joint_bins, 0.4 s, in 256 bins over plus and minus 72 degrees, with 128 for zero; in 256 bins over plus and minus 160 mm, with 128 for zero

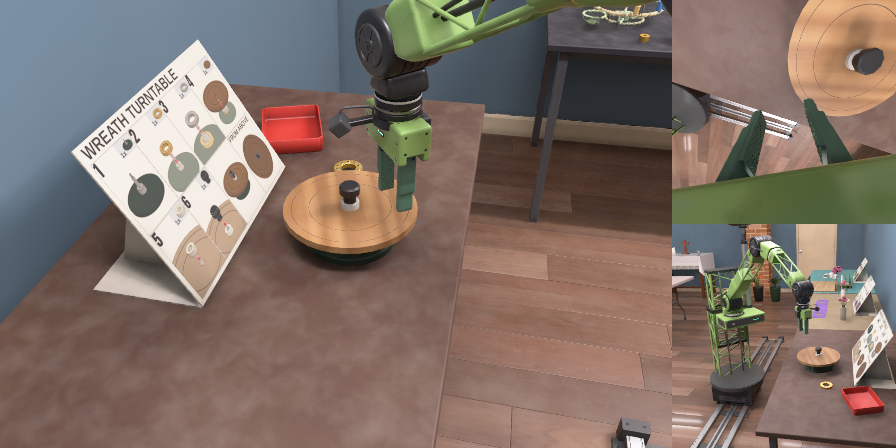R joints -2 45 76 0 59 98, 1000 30 160, 0 0 -100, 99 -11 0, 50. Torso joints 568. Base. Camera 337 467 702, 71 -36 -60, -47 -88 -3

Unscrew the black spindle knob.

128 142 98 128 143 189 123 128 128 128 128
